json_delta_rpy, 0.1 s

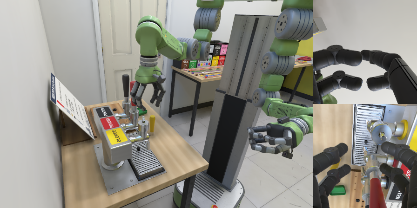R 604 -85 307, -2 -1 -100, 99 -16 -1, 45, tips 18 -31 146, 18 31 146, -18 31 147, -18 -31 147. L 522 281 285, 92 -36 -16, 40 85 35, 0, tips 0 0 147, 18 -11 108, -18 -11 108, -18 11 108. Base. Camera 1010 352 605, -64 -62 -45, -71 70 4

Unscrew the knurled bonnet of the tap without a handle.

{"right": {"position": {"x": 7.3, "y": -0.5, "z": -1.4}, "rotation": {"roll": 0.1, "pitch": -0.1, "yaw": -2.1}}}
